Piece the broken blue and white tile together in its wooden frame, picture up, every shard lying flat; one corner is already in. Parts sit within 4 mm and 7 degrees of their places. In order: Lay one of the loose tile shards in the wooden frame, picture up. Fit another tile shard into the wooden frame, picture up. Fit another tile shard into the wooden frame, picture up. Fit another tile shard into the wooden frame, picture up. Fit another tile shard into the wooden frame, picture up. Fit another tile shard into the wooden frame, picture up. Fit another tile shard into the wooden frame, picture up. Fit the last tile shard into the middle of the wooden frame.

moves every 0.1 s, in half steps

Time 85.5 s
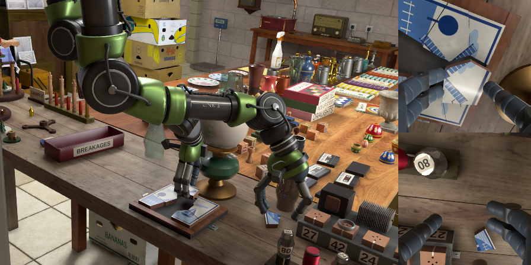C519 R558615470500600500409500541054t500464645i512535646m488535647e462543448 L505630516500600500538500592046t500531645i512469647m488468647e424538527

hold
L497504499504500500500
L496510498510500501500
L496512498512500500500
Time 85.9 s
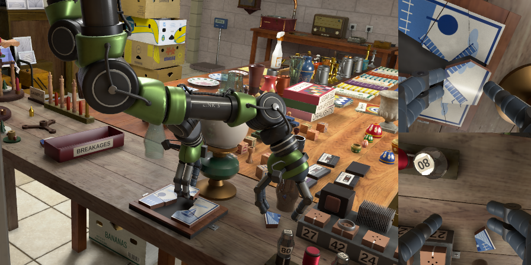C519 R558615470500600500409500541054t500464645i512535646m488535647e462543448 L505630516500600502538498592046t500531645i512469647m488468647e425537527

L496510498
L497508499
L497510499
L498516501
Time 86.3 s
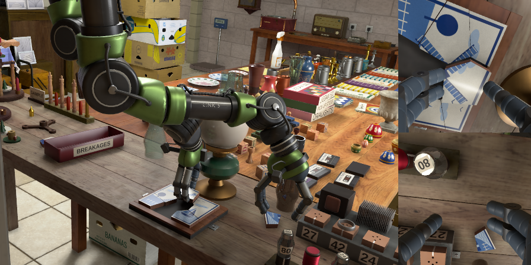C519 R558615470500600500409500541054t500464645i512535646m488535647e462543448 L505632516500600506538495592046t500531645i512469647m488468647e427536525

L497522502
L498518504
hold
hold
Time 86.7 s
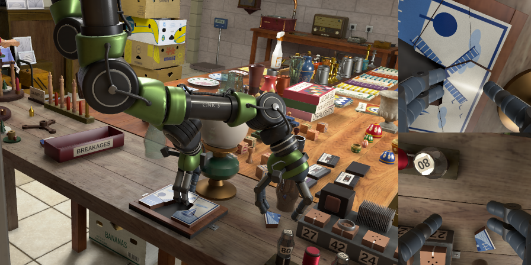C519 R558615470500600500409500541054t500464645i512535646m488535647e462543448 L505635516500600506538495592046t500531645i512469647m488468647e429536525

Lt500492499i500507499m500507499
Lt500497500i500502500m500502500
Lt500501500i500499500m500499500
Lt500502500i500498500m500498500
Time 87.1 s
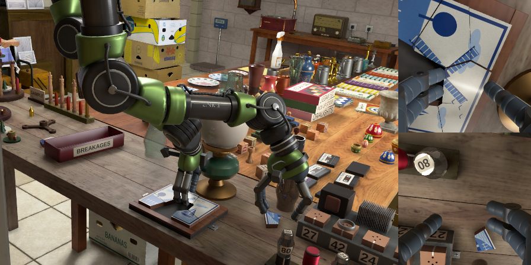C519 R558615470500600500409500541054t500464645i512535646m488535647e462543448 L505635516500600506538495592048t500532645i512468647m488467647e429536524

L498500501t500503500i500497500m500497500
Lt500504500i500496500m500496500
Lm500497500
L498498501
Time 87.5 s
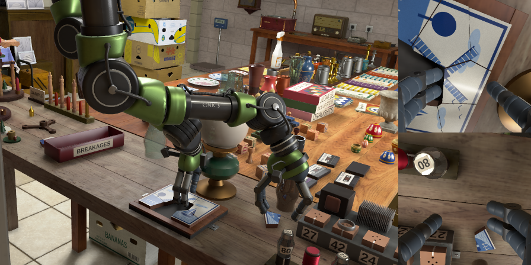C519 R558615470500600500409500541054t500464645i512535646m488535647e462543448 L505635516500600506538495592056t500537645i512464647m488464647e429535524

hold
Lt500501500
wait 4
L496498500
hold
hold
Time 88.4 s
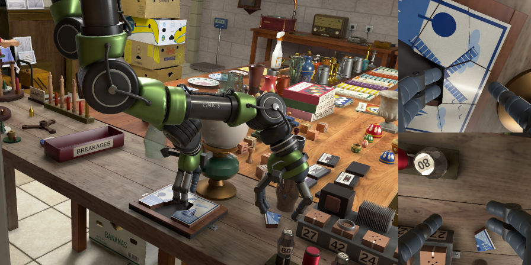C519 R558615470500600500409500541054t500464645i512535646m488535647e462543448 L505635516500600506538495592057t500538645i512464647m488463647e429536525

hold
L496476498497498499500
L490456492496494500500
L466438484493482500500
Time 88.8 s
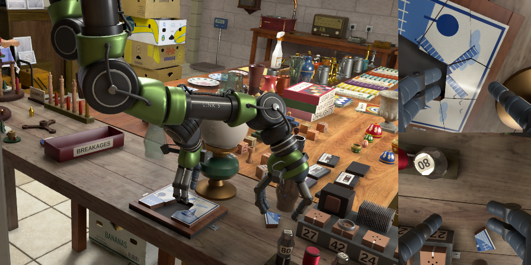C519 R558615470500600500409500541054t500464645i512535646m488535647e462543448 L505631516500600504536496593057t500538645i512464647m488463647e427537525

R498500504 L433434474490464499500t500504500i500496500m500496500
R501506523500496500500 L394446468492442498500t500509500i500491500m500491500
R503516550500490500500 L363462466493422500500
R510528586500480500500 L344480466496408500500
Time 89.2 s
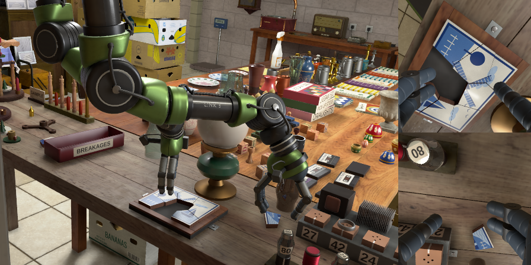C519 R559617474500600500408500538054t500464645i512535646m488535647e463543449 L489623511501600500507500600072t500545645i512456647m488456647e415541529

R515538614500474500500 L341492466494402499500
R519544630500470500500 L368502463489402493500
R518546633500470500500 L403508462481402486500
R513538615500474500500 L436508470478400483500
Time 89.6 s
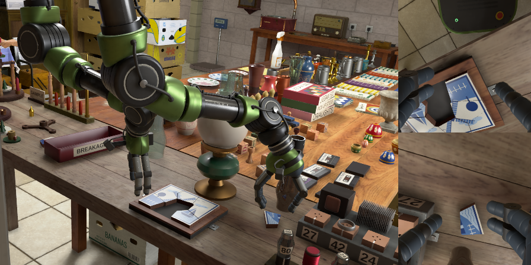C519 R562624493500600499403500523054t500464645i512535646m488535647e472541456 L470624504508600495457508590074t500546645i512455647m488455647e403543533

R509530589502480499500 L456506483476398484500
R505516556502488499500 L468500499477396491500
R501508528 L477498512481396496500
L482494523484396501500
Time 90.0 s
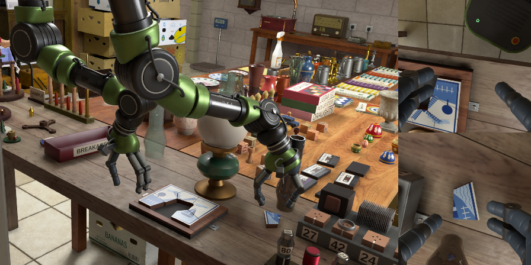C519 R563627502500600500401500517054t500464645i512535646m488535647e478539461 L466624504518598491417520552074t500546645i512455647m488455647e397543538

L483490532487396506500
L482488542489396509500
L481486548491396513500
L475484554494398516500
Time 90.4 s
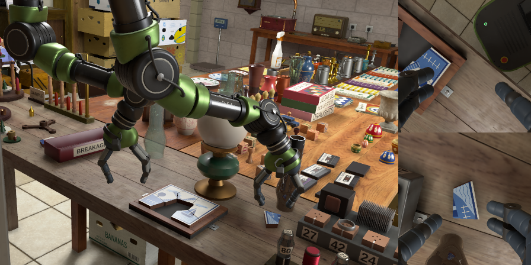C519 R563627502500600500401500517054t500464645i512535646m488535647e478539461 L463622510517598495402517499074t500546645i512455647m488455647e392543540

L470484557495398518500
L463480557497400521500
L455480557498400523500
L453478553498400523500
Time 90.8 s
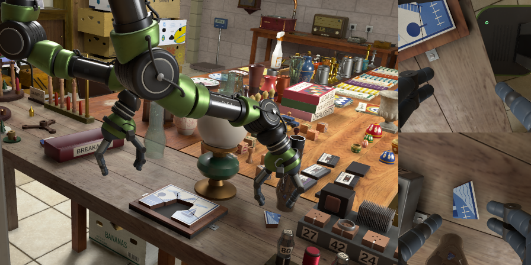C519 R563627502500600500401500517054t500464645i512535646m488535647e478539461 L457619520508600500415506447074t500546645i512455647m488455647e386543540

L457480551498400520500
L468482546497400514500
L482486542497398507500
L490488540499400503500
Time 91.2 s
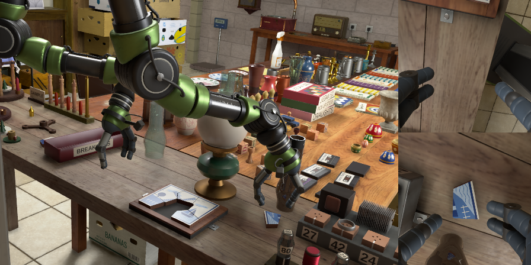C519 R563627502500600500401500517054t500464645i512535646m488535647e478539461 L453617527500600500455500411074t500546645i512455647m488455647e378542538

L495490536500404500500
L495490529500420500500
L497492521500438500500
L497494514500462500500
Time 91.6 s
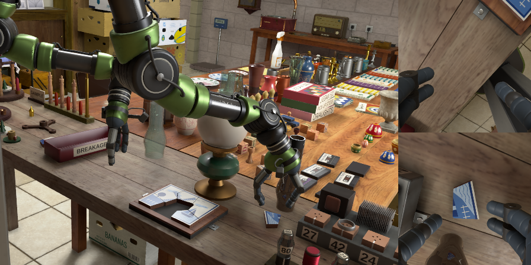C519 R563627502500600500401500517054t500464645i512535646m488535647e478539461 L452615532500600499495499400074t500546645i512455647m488455647e371540534

hold
hold
hold
hold
R500516500 L499500498
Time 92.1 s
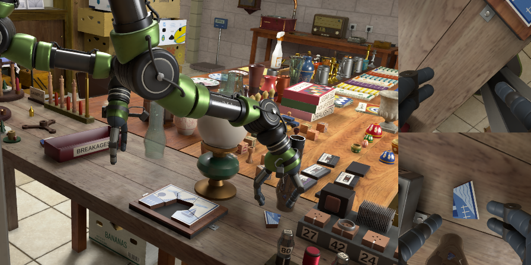C519 R563627502500600500401500517054t500464645i512535646m488535647e478539461 L452615532500600500501500400074t500546645i512455647m488455647e370540534

R500536500
R498550501
R497554499
R497546499t500503500i500498500m500497500
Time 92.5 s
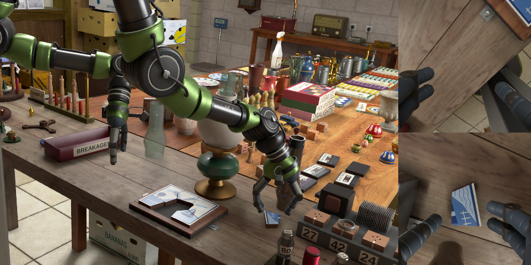C519 R563633503500600500401500517054t500464645i512535646m488535647e481538463 L452615532500600500501500400074t500546645i512455647m488455647e370540534

R497536499t500502500i500499500m500499500
R497522499t500504500i500497500m500497500
Rt500500501i500499500m500499500
Rm500499500
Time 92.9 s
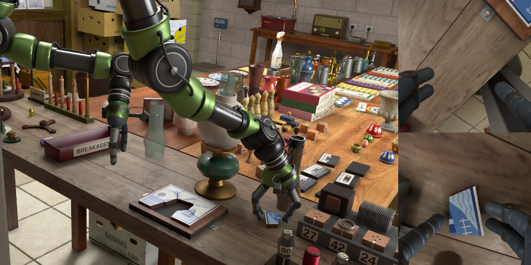C519 R563638503500600500401500517049t500467645i512533646m488533647e484536465 L452615532500600500501500400074t500546645i512455647m488455647e370540534

R499500498t500504500i500497500m500496500
Ri500496500m500495500
Rt500506500i500496500m500495500
Rt500505500i500496500m500495500
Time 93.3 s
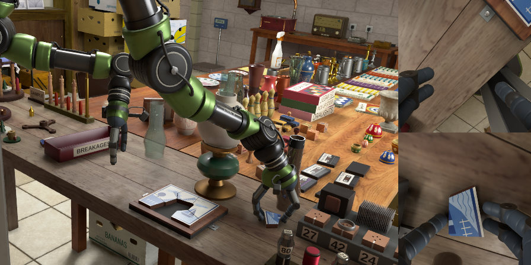C519 R563638503500600500401500517042t500470645i512530646m488529647e484536465 L452615532500600500501500400074t500546645i512455647m488455647e370540534

Rt500505500i500496500m500495500
Rt500501500i500496500m500499500
Ri500496501
Ri500496501
